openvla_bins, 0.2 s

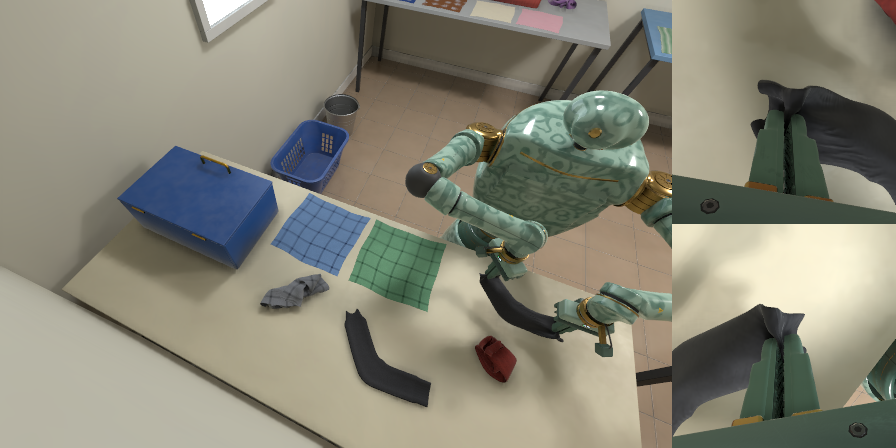R 470 150 935, -2 57 82, -23 -81 55, 3. L 612 286 845, -2 55 84, -92 -33 20, 3. Base. Camera 960, 1 -56 -83

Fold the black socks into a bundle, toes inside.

120 132 104 128 128 128 8 120 131 105 128 128 128 9 128 128 128
